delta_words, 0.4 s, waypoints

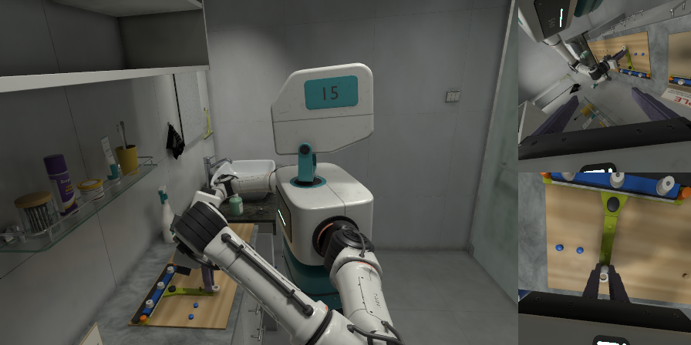R -222 722 910, -2 100 0, 13 0 99, 18. L -169 342 617, -28 48 83, -32 77 -55, 128. Base. Camera 765, -2 33 94, 100 7 0

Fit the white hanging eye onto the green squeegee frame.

R right 3 down 4 near 2 tipaway 0 close 9 L right 0 B500500500
